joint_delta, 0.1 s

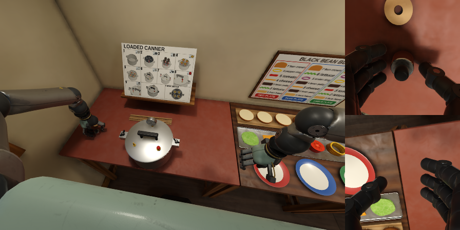R joints 108 64 -128 135 -69 -9 70, 355 -295 1008, 1 0 -100, 6 100 1, 45, tips 0 -30 145, 23 32 147, 0 32 147, -23 33 147. L joints 81 60 -125 68 -51 8 -137, 475 560 847, -4 4 -100, 49 -87 -5, 44, tips 0 32 145, 23 -30 147, 0 -30 147, -23 -30 147. Torso joints 870. Base. Camera 129 13 1588, 59 10 -80, 16 -99 0

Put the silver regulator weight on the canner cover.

R500501500501500499500501t500500500i500500500m500500499r500501500 L493498501498507498501501t500500500i500500500m500500500r500500500 B500500500
